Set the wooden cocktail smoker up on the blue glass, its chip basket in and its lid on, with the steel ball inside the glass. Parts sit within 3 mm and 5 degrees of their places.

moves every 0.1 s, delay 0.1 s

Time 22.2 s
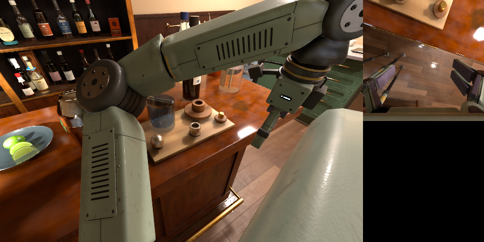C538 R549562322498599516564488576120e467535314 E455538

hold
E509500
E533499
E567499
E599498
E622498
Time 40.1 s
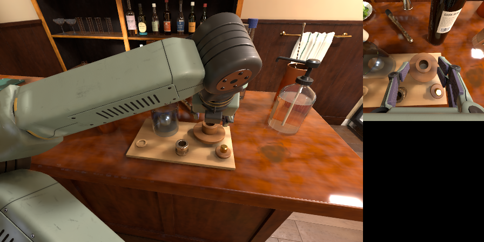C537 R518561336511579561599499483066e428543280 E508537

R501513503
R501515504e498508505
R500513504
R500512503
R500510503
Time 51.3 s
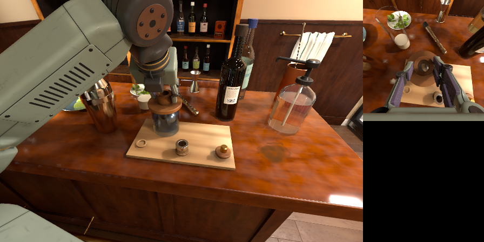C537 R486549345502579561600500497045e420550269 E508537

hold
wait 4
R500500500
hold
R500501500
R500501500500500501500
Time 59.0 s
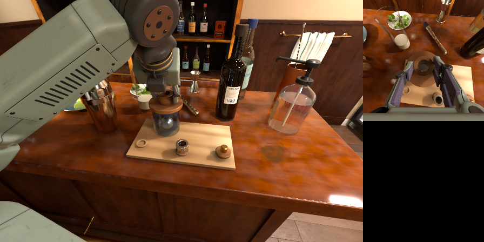C537 R486549345500579561600501498045e421549269 E508537

R501501497
hold
R500501498
R499501499
R499501499
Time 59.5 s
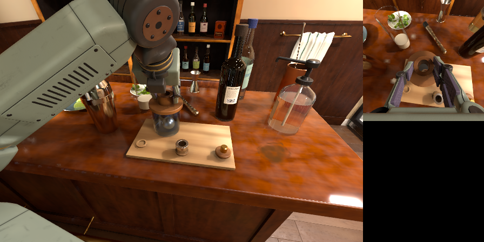C537 R486549344500579562600501498045e420549268 E508537

R498501499
R498501498
R498501499
R497501500
R497501500
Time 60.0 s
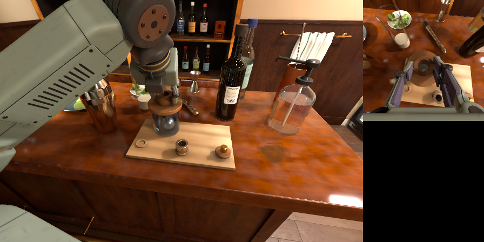C537 R486549344501579561600500498045e420550268 E508537

hold
R497501500
hold
R497501501
R498501502
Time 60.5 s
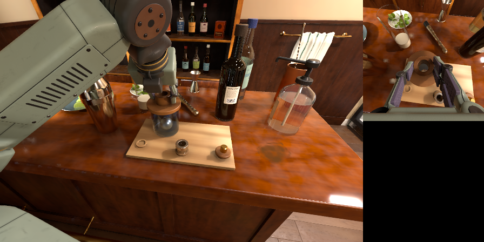C537 R485549344501579561600500498045e420550268 E508537

hold
R499500501
R499501502
hold
R500500501
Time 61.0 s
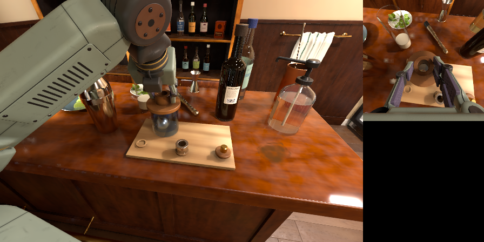C537 R485549345501579561600500498045e420550268 E508537

R500501500
hold
R500502500
hold
hold
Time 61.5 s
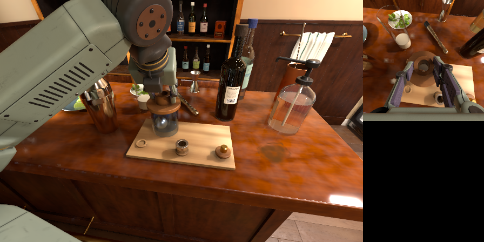C537 R485549345501579561600500498045e420550268 E508537

R500500500
hold
hold
hold
R500500500500500500512
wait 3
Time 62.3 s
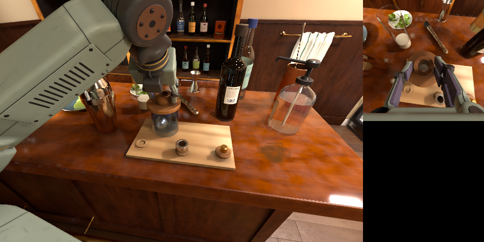C537 R485549345501579561600500498057e420550268 E508537

hold
hold
R501491498498500500500
R503482494495499499500
R511486481492498499500
R518494470490498499500
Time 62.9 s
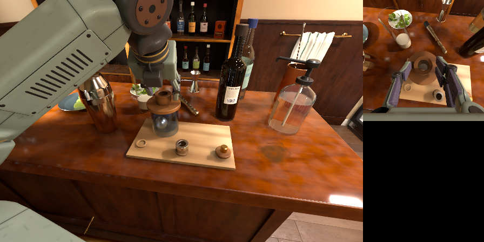C537 R486544343501582557600499499057e423544269 E508537

R517500471491498500500
R513503477492498500500e506490503
R513509477491498500500e505497509
R515516474489498499497e505497508
R514529475486497499500e502499505
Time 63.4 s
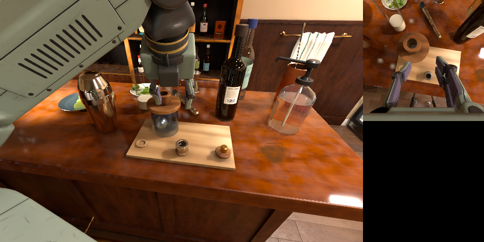C537 R495547328500591542600499503057e426539271 E508537

R510539481485496500500e500503505
R506537489488497500500
R502525496492498500500
R501512498
R500504500
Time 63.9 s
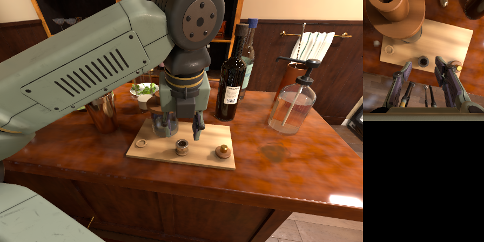C537 R499563321498597523600500509054e425541273 E508537

hold
hold
hold
R500508501
R500517503
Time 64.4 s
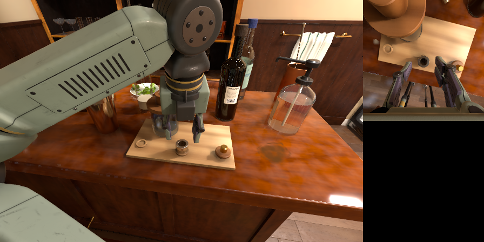C537 R499565321498597523600500509054e425542273 E508537

R500519503
R500515501
R500509500
hold
hold
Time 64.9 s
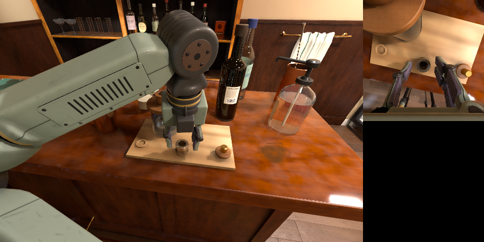C537 R499571322498597523600500509054e424545273 E508537

R500500500499500500467
hold
R500500500500500500500
hold
hold
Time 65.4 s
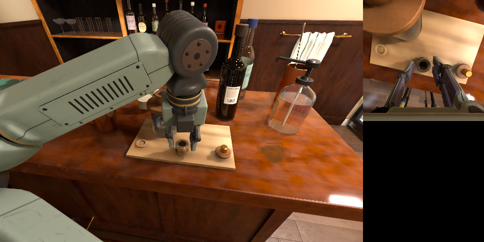C537 R499571322498597522600500509035e424545273 E508537

hold
hold
hold
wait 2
R500490501501502500500
R500480501501504499500
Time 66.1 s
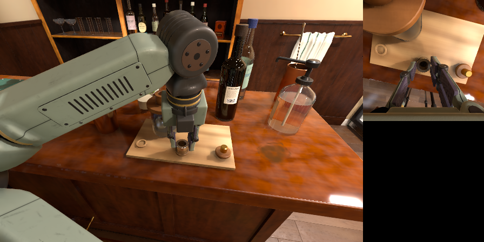C537 R499571322498597522600500509032e424545273 E508537

R499470502502507499500
R499461504504512499500e504489497
R499456505505514499500e505484492
R498454506506515500500e506487498
R494458512505516500500e507494508
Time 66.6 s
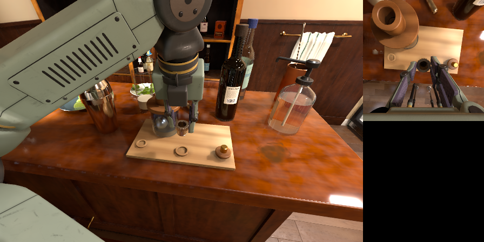C537 R498551324505596528599498489032e426539272 E508537

R490463519502516501500e508495512
R485475526499514502500e508494511
R482484531498513503500e508494511
R481493533497510502500e508495510
R481500531496508502500e508498512
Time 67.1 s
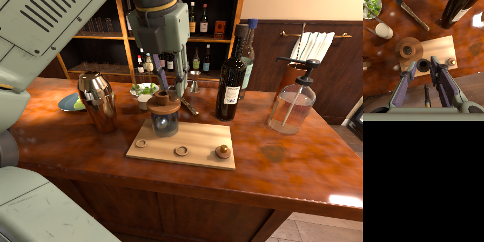C537 R491536337511596526592500462032e431536279 E508537

R485503524496506502500e507499511
R490502517497504502500e505498507
R495501509
hold
hold
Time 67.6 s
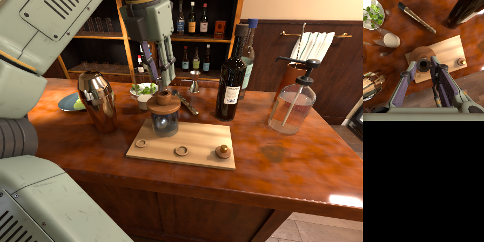C537 R485536346511597520589499454032e433535282 E508537

hold
hold
R499503500
R499505500
R500504500
hold
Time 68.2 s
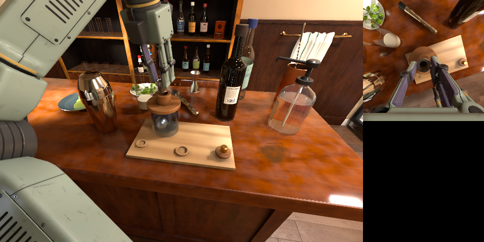C537 R484538346511597520589500454032e433536282 E508537

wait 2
R500501500
R500503500
R500505500
R500505500
R500505500
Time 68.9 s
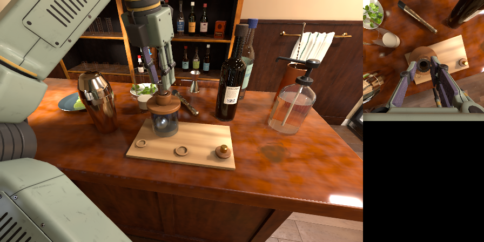C537 R485539346511597520589500454032e432537282 E508537

R499505500
R499504500
R500504500
R500505500
R500505500
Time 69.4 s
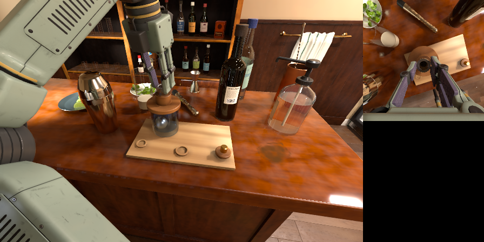C537 R484542346511597520589499455032e431539281 E508537

R500505500
R500504500
R500503500
hold
R500501500
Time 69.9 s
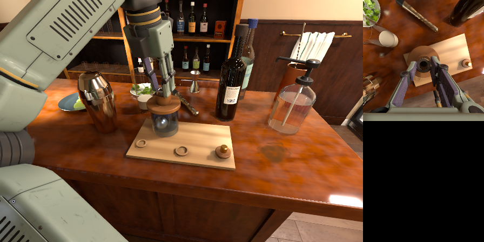C537 R484544346511597520589500455032e430540281 E508537

hold
hold
R500501500500500500513
hold
hold
hold
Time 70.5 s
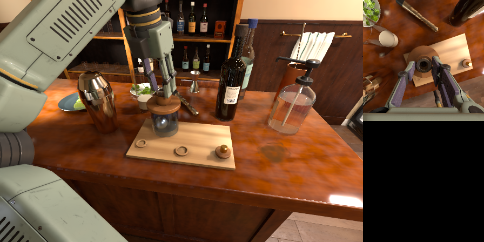C537 R484544346511597520589500455045e430540281 E508537

hold
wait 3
R500489500
R502480498501499500497
R514483490502498499500
R526492482503497499500
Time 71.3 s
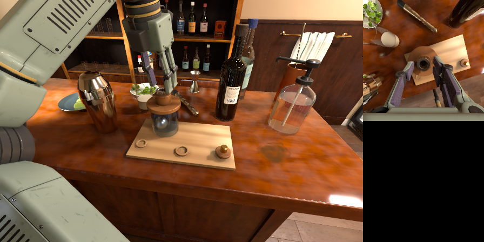C537 R486539345511597521590500455043e432536281 E508537

R532506477503497499500
R535517475502497499500
R537522474502497499500e497503498
R536523474502497498500e499505505
R536523473502498498497e501503505
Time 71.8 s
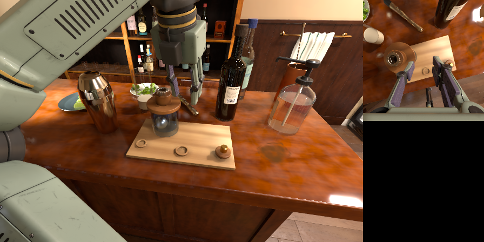C537 R504545332510596527592501461043e431536279 E508537

R537524473502498498500
R535524475502498498500
R532525477501498498500
R522522484501498499500e504502511
R513518491501499499500e503511518
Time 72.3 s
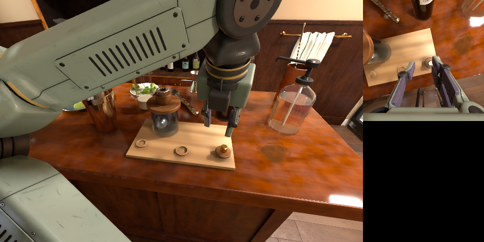C537 R523558319511594532594501465040e434534282 E508537

R506510496e501510513
hold
hold
hold
hold
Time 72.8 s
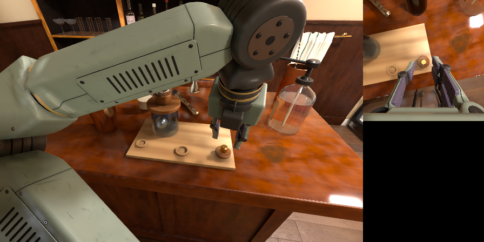C537 R525562318512594532594500466040e434536285 E508537

R500508501
R501515502
R501517503
R501515502
R501514501
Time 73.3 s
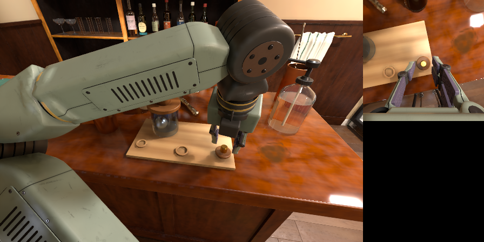C537 R525568319512594532594500466040e433538285 E508537

R501511501
R500506501
hold
R500500500
R500500500500500500460
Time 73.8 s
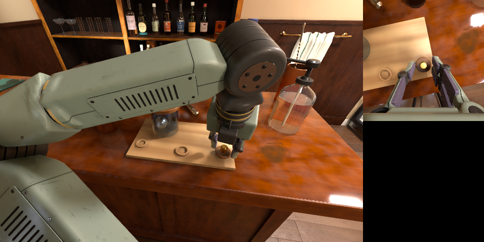C537 R525572319512594532594500466040e433540286 E508537

hold
hold
hold
hold
hold
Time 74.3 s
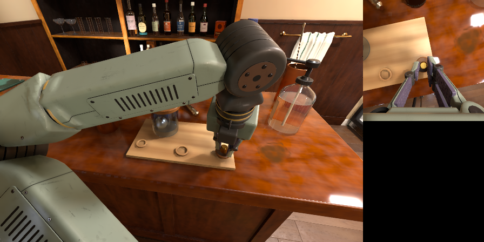C537 R525572319512594532594500466017e433540286 E508537

hold
hold
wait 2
R500489500
R497477502
R486469509
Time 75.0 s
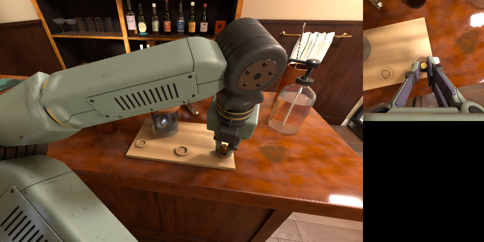C537 R525568319512594532594500465016e433538285 E508537

R475465517
R468465522
R465467523
R465468523
R464468524
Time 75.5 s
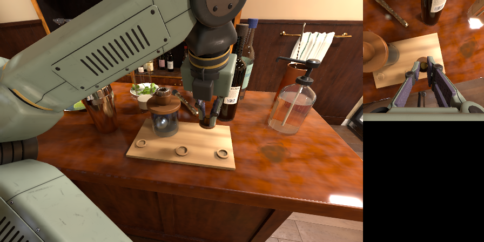C537 R512551328512594532594499465016e431539282 E508537

R464467525
R465468524
R464471524e503490495
R465477524e503491495
R475493517e499496493
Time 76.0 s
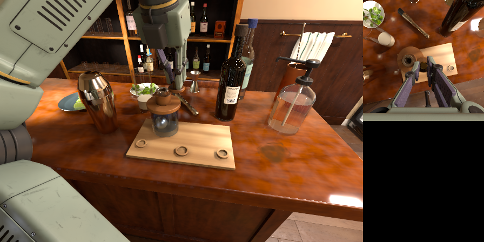C537 R490533342513594531594499465016e432536280 E508537

R486507510e495502493
R494509505
hold
hold
hold
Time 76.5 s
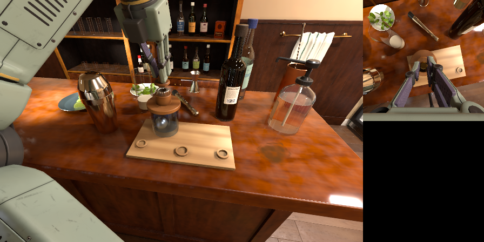C537 R484534346512594532594500466016e430537278 E508537

hold
R500501500
R500503500
R500505500
R500506500
R500506500
R500505500
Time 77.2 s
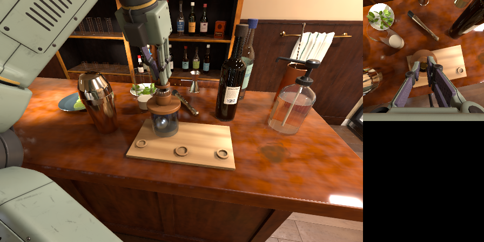C537 R484536346512594532594500466016e429538278 E508537

R500505500
R500506500
R500504500
hold
hold
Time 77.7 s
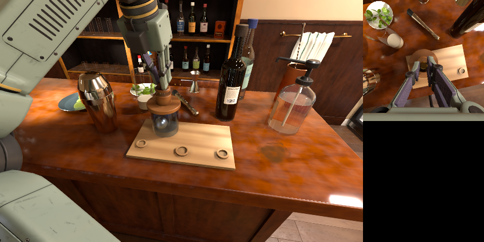C537 R484539346512594532594500466016e428540278 E508537

R500501500500500500513
hold
hold
hold
hold
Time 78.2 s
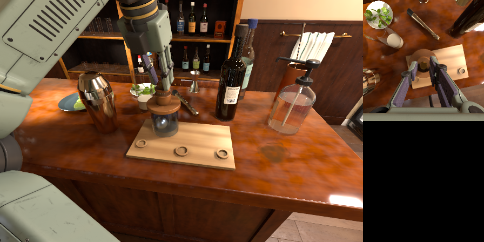C537 R484539346512594532594500466029e428540278 E508537

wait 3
R500491500501499500503
R504483499503497499512
R518485496507495498500e504493500
R532491494511492498521e504495502
R541497492512492498500e505495503
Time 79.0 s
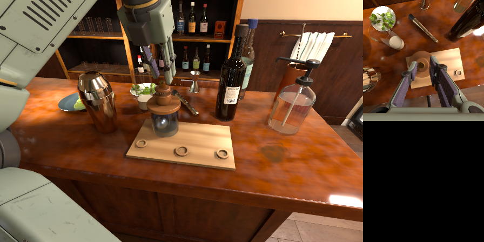C537 R489534345511591540596501471029e430537278 E508537

R544500491512492497528e507494506
R541501492510493496500e508493506
R536501493509494497524e509494509
R527501495507496498500e508496509
R518500497505498498500
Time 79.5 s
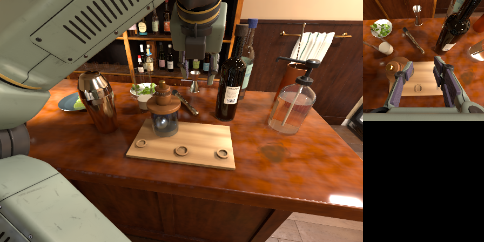C537 R511533341508581559599501485057e434533281 E508537

R509500498
hold
hold
hold
hold
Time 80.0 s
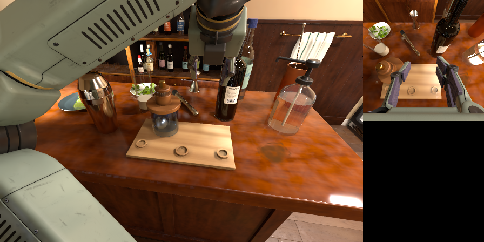C537 R514533340508579561599500486060e435532281 E508537

hold
hold
hold
hold
hold
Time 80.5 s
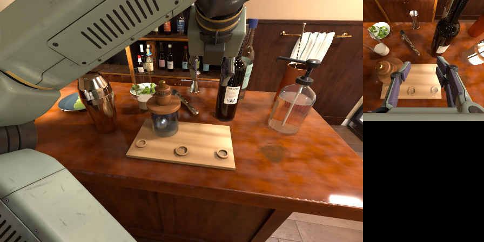C537 R514533340509579561599500486060e435532282 E508537

hold
hold
